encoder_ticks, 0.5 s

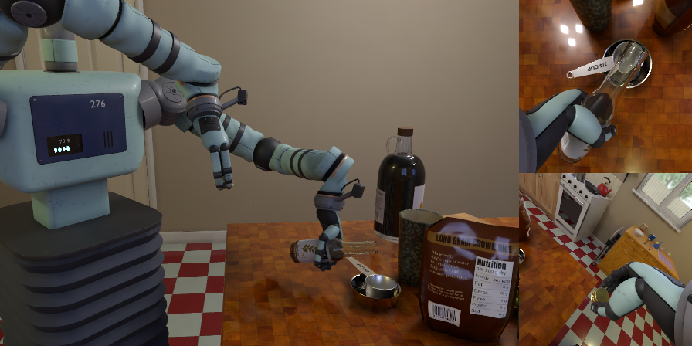R joints 127 15 -96 94 -118 101 -67, 396 103 249, 4 17 -98, 76 -64 -7, 21, tips 13 22 104, 18 56 105, 3 55 105. L joints 36 51 -27 89 104 -103 150, 502 261 59, 8 -81 -59, -4 -59 81, 5, tips 12 -28 101, 17 -48 102, 3 -43 97. Torso joints 323. Camera 878 -349 429, -64 73 -25, 75 66 0
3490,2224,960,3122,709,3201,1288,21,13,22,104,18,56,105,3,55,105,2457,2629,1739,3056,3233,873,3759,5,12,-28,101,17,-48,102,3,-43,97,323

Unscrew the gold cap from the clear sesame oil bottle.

3489,2224,960,3122,709,3201,1288,6,15,42,97,17,42,101,4,48,102,2472,2625,1727,3023,3266,855,3772,0,18,-55,90,17,-35,98,4,-40,95,324
